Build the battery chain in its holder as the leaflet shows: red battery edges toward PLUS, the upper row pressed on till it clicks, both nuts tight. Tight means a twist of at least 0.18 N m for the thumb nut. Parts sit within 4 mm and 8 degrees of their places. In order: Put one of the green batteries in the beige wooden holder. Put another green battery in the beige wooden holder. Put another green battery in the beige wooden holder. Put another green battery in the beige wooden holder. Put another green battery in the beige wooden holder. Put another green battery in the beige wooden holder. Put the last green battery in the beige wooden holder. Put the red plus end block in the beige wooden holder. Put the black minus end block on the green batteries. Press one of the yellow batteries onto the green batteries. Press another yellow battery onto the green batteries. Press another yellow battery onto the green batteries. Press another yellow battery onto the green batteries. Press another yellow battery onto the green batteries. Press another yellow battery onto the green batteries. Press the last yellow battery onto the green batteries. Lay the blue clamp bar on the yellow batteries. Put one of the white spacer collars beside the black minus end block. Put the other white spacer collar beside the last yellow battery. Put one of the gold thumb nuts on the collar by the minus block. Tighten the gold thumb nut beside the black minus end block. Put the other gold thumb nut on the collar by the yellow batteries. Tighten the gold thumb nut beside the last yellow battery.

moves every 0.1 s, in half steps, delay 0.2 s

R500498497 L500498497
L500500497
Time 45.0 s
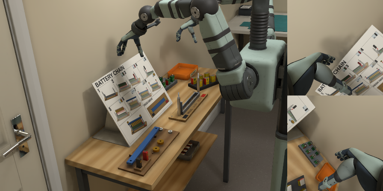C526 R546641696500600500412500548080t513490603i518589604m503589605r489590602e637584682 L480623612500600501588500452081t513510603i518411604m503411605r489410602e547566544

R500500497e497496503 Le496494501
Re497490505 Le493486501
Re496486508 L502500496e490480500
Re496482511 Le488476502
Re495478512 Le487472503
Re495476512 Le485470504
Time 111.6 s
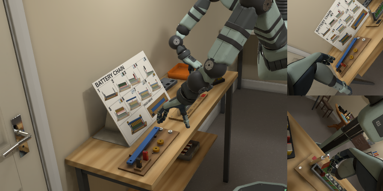C526 R553679655500600500587500451012t513527604i521551605m505552605r491536547e576575664 L516657519500600500582500443081t513510603i518411604m503411605r489410602e579555512

R503520500
hold
hold
R503498503
R503498503
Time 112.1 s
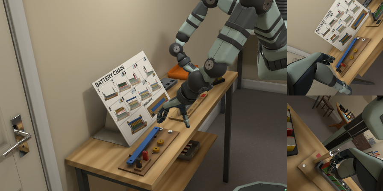C526 R554686655500600500587500451012t513527604i521551605m505552605r491536547e573582663 L517656519500600500582500443081t513510603i518411604m503411605r489410602e579555512

hold
hold
R503498503
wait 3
R502500499
R501504494499502496500
R499506493499502493500
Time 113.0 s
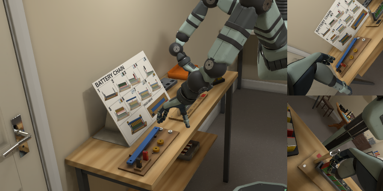C526 R553686655500600500587500451012t513527604i521551605m505552605r491536547e573581663 L517656519500600500582500443081t513510603i518411604m503411605r489410602e579555512

R501506494498502494500
R501506494498504494500
R499506493498504494500t503519493i497488495m500492497
R499506493499504496500
R501506494499502496500
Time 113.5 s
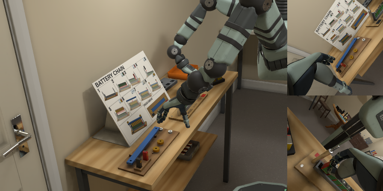C526 R553688653506600498586493449012t513527604i520551605m505552605r491536547e572586666 L517656519500600500582500443081t513510603i518411604m503411605r489410602e579555512

R502510499
R501510502
R503510500
R503510500t503520492
R501510502
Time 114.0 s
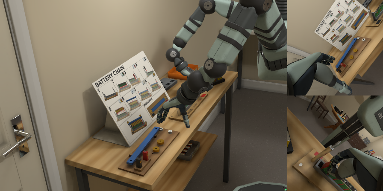C526 R553690652508600497585491448012t513526604i519551605m506552605r491536547e571589666 L517656519500600500582500443081t513510603i518411604m503411605r489410602e579555512

R503510503
R504510502
R503508500
R501506502
hold
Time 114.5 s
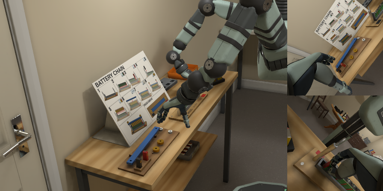C526 R553694652508600497585491448012t513526604i519551605m506552605r491536547e570592666 L517656519500600500582500443081t513510603i518411604m503411605r489410602e579555512

hold
Rt503521492i498487495m499491496
Li499500500m500506500r500501500
Li498500500m500528495r500517501
Li496500500m501547477r501544490
Li496500500m502542464r502552464
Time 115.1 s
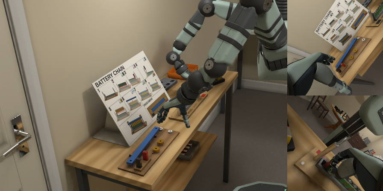C526 R553694652508600497585492448012t513527604i519551605m506552605r491536547e570592666 L517656519500600500582500443081t513510603i518411604m503412605r489410602e579555512

Lm503522468r502535457
Lr501511467
Lm500502493
Lm500501495r500500495
Rt502516494i499490496m499493497 L500500503t500498501i500502501m500500496
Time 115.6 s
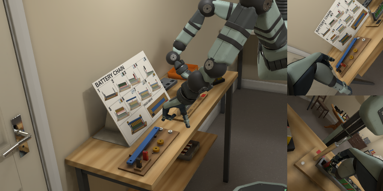C526 R553694652508600497585492448012t513527604i519551605m506552605r491536547e570592666 L517656519500600500582500443061t513511603i513412604m505463568r491467561e579555512

Rt501505499i500497499m500498499 L485512504502498499500t500495501i500505501e474514506
R501502502t500499500i500501500m500501500 L468524508505498496500t500492501i500508501e451528509
R501502502 L453538512508496494500t500490501i500510500e443544500
Ri499501500m500501500 L442548514512494493500t500490501i500510500e441558488
Rt500499500 L435554515515492493500i500510500e441572481
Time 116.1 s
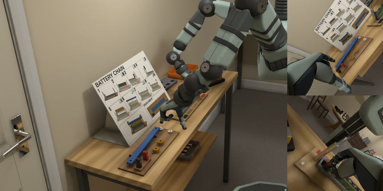C526 R553694652508600497585492448014t513525604i520552605m506553605r491536547e570592666 L513659520501600502583500444054t513507604i513418606m505463562r491467556e574558513

Rt500497500i500502500m500503500 L431556517515492493500t500496499i500510500
Rt500493500i500507500m500506500r500499502 L440552515512494493500t500497498i500511500
R504494502t500495501r500498505 L452546511511494494500t500494499i500505500
R504476502i501504500r501498506 L468538508t500491500i500505500
R503454500t500499500r500499505 L484528505503498500500t500490500i500504500
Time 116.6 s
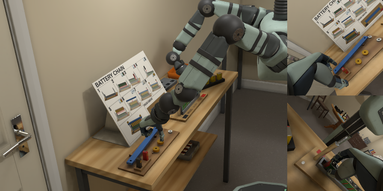C526 R552694652508600497585492448024t512521604i519558606m506558605r491536548e570592666 L494676525510598516586499450032t513494605i513436606m505463562r491467556e557581509

R506434501500502500500r500500504 L495514504t500498500
R507420505500508500500r500500502 Lt501486497i502517495m500500498r500500498
R508416516498528501500 Lt500499500i499500500m500500501r500500499
R513420531500548503500r500500501e556444575 Lt499497500i499496501m500500501
R514436545500556503500 Lt499501501r500500501
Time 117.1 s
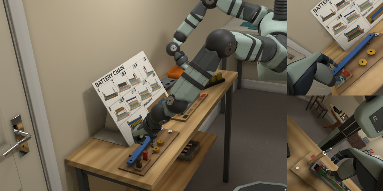C526 R553678653508600497582492443028t512519604i520560606m506560605r492534555e577578670 L490681526511598518587500451012t513481604i514449603m505463561r491467555e554586509

R516454551498558501500
R516468554500558500500
R516476554501556502500
R517484553501556502500
R517490553500558500500
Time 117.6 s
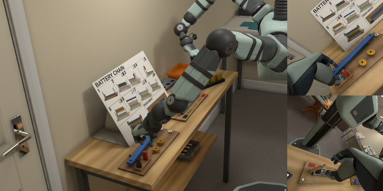C526 R556665664504600495546494411028t512519604i520560606m506560605r491534556e592569687 L490681526510598518587500451016t513481605i513441606m505463563r491467556e554586509

R517494553500558500500
R516494551501556502500
R515494550503556500500
R515494550503558500500e565500532
R515494550501558502500
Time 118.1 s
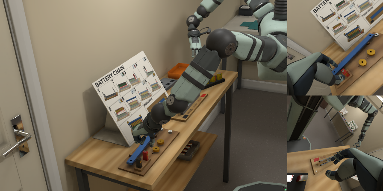C526 R559662679500600495492495400028t512519604i520560606m506560605r491534556e610566700 L490681526510598518587500451016t513481605i513441606m505463563r491467556e554586509

R515494550501556502500
R516496551502556499500
R515494553502556499500
R515494553502556499500e540492498
R516494554502556499500e517478483
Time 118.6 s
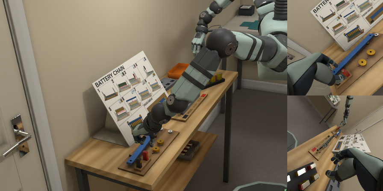C526 R563660694499600498436497423028t512519604i520560606m506560605r491534556e631565707 L490681526510598518587500451016t513481605i513441606m505463563r491467556e554586509

R515492560502558499500e498468473
R518492563502556499500e486468470
R518492566502552499500e482476471
R516492564502546499500e478482477
R516494554502534499500e478488482
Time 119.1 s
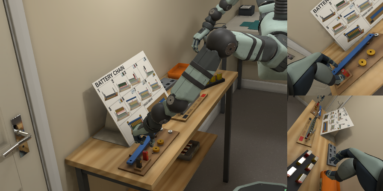C526 R567658711499600500406499467028t512519604i520560606m506560605r491534556e632558701 L490681526510598518587500451016t513481605i513441606m505463563r491467556e554586509

R513494538500522500500e478494489
R508498519500512500500
hold
R503498500
hold
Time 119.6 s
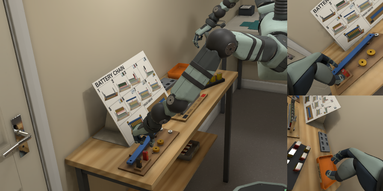C526 R570657722500600500400500491028t512519604i520560606m506560605r491534556e629556698 L490681526510598518587500451016t513481605i513441606m505463563r491467556e554586509

hold
hold
R500500497
L503498497
hold
hold
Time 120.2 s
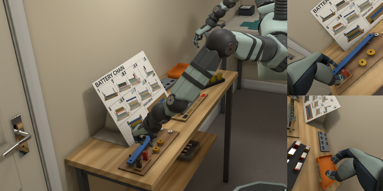C526 R570657722500600500400500491028t512519604i520560606m506560605r491534556e629556698 L490681526510598518587500451016t513481605i513441606m505463563r491467556e554586509

hold
L494514508500498500500
L487528516
L489540512500498500500
L498546504
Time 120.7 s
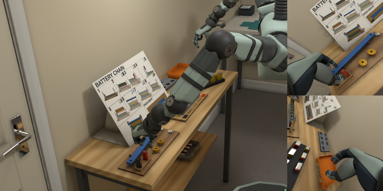C526 R570657721500600500400500491028t512519604i520560606m506560605r491534556e628556698 L489683527510598518587500452016t513481605i513441606m505463563r491467556e554587510

L503538500
L504524499t500497500i500503500
L503512500t500494500i500506500
Lt500494500i500506500
Lt500495500i500506500
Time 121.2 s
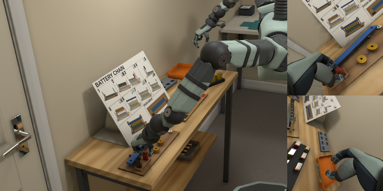C526 R569657721500600500400500491028t512519604i520560606m506560605r491534556e629556698 L488693528510598518588500452014t513479605i513442606m505463563r491467556e550595511

Lt500495500i501505500
Lt500497499i501504499
Lt500493497i501508497m500500498r500499498
L502484499t501490496i501511496m500500497r500500497
L503466500t501489496
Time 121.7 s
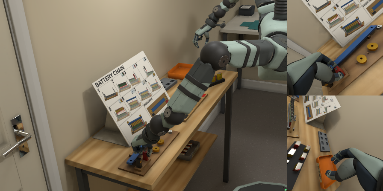C526 R569657721500600500400500491028t512519604i520560606m506560605r491534556e628556698 L488693528510598518588500452007t513475605i513448606m505463562r491466555e550596511

L508450506t501488497m500500497r500500498
L513442515i502511496r500500498
L530448540t501489497m500500497r500500498
L549460566498500501500
L563468583m500500497r500500498
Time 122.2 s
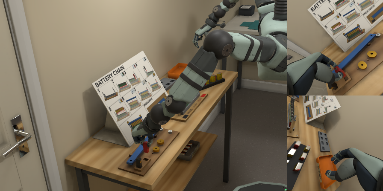C526 R569657721500600500400500491028t512519604i520560606m506560605r491534556e629556698 L491681532510598518588500452006t513474604i513449605m506463558r491466551e554584512

L569472594
L571474597m500500498r500499498
L571474597498500501500m500500498r500499498
L571476597
L570480598
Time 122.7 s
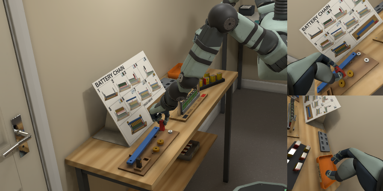C526 R570657722500600500400500491028t512519604i520560606m506560605r491534556e628556698 L508674555509598517588500452006t513474604i513449605m506463555r491466549e557570521

L567482600499502498500m500499499r500499499
L564486603
L559490604498500501500
L556492607498500501500
L555496608498502501500
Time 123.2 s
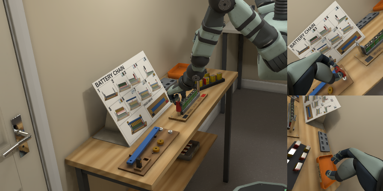C526 R569657722500600500400500491028t512519604i520560606m506560605r491534556e628556698 L526670583509598515588500452006t513474604i513449605m506462553r491464547e561559540

L553500609
L549506610498500501500e536506610
L546510610e516520577
L543514609500500500500e492534550
L539514610e479546543
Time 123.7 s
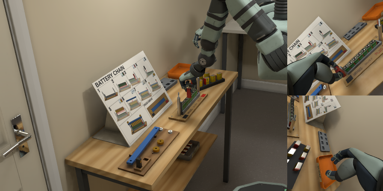C526 R570658722500600500400500491028t512519604i520560606m506560605r491534556e628556698 L542671617508599513587500451006t513474604i513449605m506462553r491464547e570558575

L539514610500500503500e473558546
L539516610e470570548
L538516603498500501500e475574549
L534520591t502488497i501510497r500499500e482576548
L524532563e482578538
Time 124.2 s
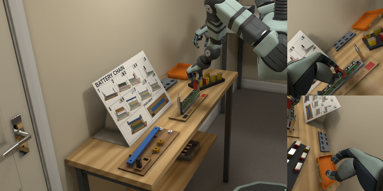C526 R569657722500600500400500491028t512519604i520560606m506560605r491534556e628556698 L553675648507599512587500451006t513474604i513449605m506462553r491464547e563574588

L515542534501502502500e479576525
L507542512501502502500e478566511
L502534499e481552502
L500518497e490528500
L503506497e498512504
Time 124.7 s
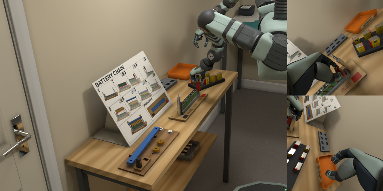C526 R569657722500600500400500491028t512519604i520560606m506560605r491534556e628556697 L556685658507599512587500451006t513473604i513448605m506462553r491463547e559590593

hold
hold
L500498497
hold
L499498498
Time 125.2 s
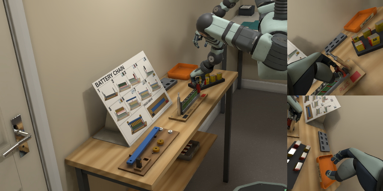C526 R570657722500600500400500491028t512519604i520560606m506560605r491534556e628556698 L556686658507599512587500451006t513473604i513448605m506462553r491463547e558594593

L494500499
L492502499e492510494
L492502499501502502500e491516495
L492502499e493510495
L496506498e494516499
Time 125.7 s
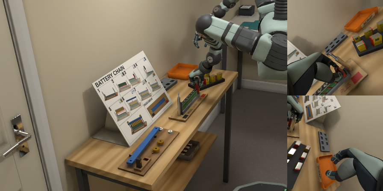C526 R570658722500600500400500491028t512519604i520560606m506560605r491534556e628556698 L554687658506599512587500450006t513473604i513448605m506462553r491463547e556595592

L500510497e492520496
L503510497503500500500e491522495
L502508496506500498500e488516489
L501508494506500498500e487518487
L501510494506500498500e486522486
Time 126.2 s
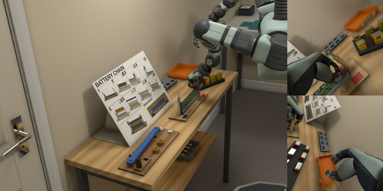C526 R570658722500600500400500491028t512519604i520560606m506560605r491534556e628556697 L554689658507599514587501450006t513473604i513448605m506462553r491463547e554599590

L502510496507500496500e486522486
L500510497506500495500e487518485
L500508497503500497500e494512492
L500504497t500490497i502512496e497510500
L503502497e501502502
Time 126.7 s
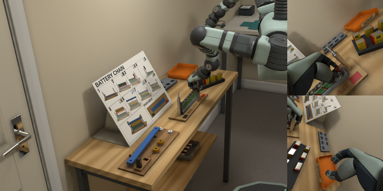C526 R569657722500600500400500491028t512519604i520560606m506560605r491534556e628556697 L553692658510598519587501450006t513473604i513448605m506462553r491463547e551604587

Le500504500
hold
hold
Lt500494498i501506498
Lt500499500i500501500
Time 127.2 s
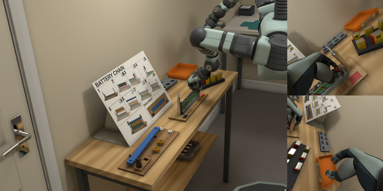C526 R570658722500600500400500491028t512519604i520560606m506560605r491534556e628556697 L553693658510598519587501450006t513474604i513449605m506462553r491463547e550605587

L500500497500502500500t500501500i500499500
hold
Lt500501500i500499500
Lt500501500i500499500
Lt500504500i500495500
Lt500506500i500494500m500502503r500502503
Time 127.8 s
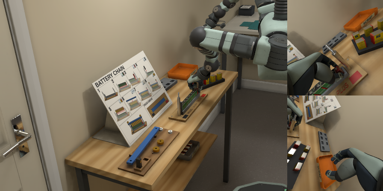C526 R570657722500600500400500491028t512519604i520560606m506560605r491534556e628556697 L553693658510598519586501449009t513476605i513447606m506462553r491463547e550605586

Lt500504500m500500505r500502505
L503494497m500500505r500502506
L503474497m500500505r500501505
L500452497500498500500m500501504
L495434488498498501500m499501504r500500502
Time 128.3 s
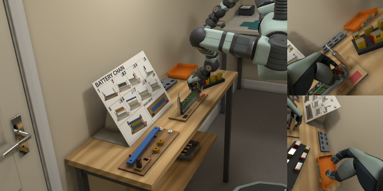C526 R570657722500600500400500491028t512519604i520560606m506560605r491534556e628556697 L553692658510598519586501449017t513481605i513441606m506463557r491466552e550604586

L488422473m499500502
L474426443497500503500m500500501
L462440415494500502500
L452458397494500502500e476464401
L447472391493500504500e477478392
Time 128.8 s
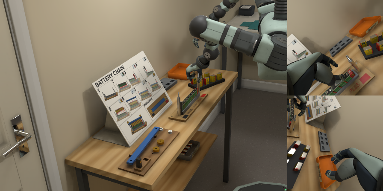C526 R570658722500600500400500491028t512519604i520560606m506560605r491534556e629556697 L550675651508598518587502450017t513481605i513440606m505464562r491466555e549591578

L447480388493500504500e487482392
L447482388491498505500e496484387
L447482388490498503500e503492387
L447484388490500503500e511498387
L447490388489500506500e518504390
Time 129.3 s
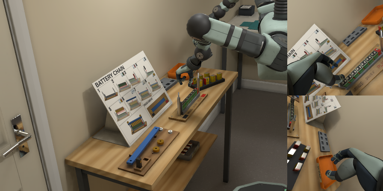C526 R569658722500600500400500491028t512519604i520560606m506560605r491534556e628556698 L535667622505599511587501451017t513481605i513440606m505464562r491466555e544583548

L446494387489500506500e525512394
L446496387489498506500e531516399
L447500388491498505500e536522406
L447504388491500505500e540526416
L447506388489500506500e540530426
